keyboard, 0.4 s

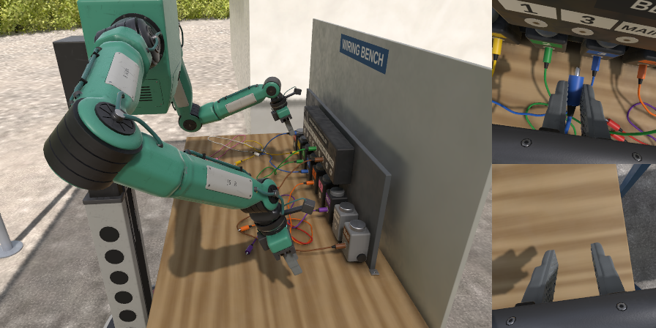R 104 582 660, 42 91 3, 8 0 -100, 36. L 182 538 1417, 41 91 3, 7 0 -100, 14. Base. Camera 755, -1 44 90, 100 2 0

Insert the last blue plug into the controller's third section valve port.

L> d22 f7 w2 x14
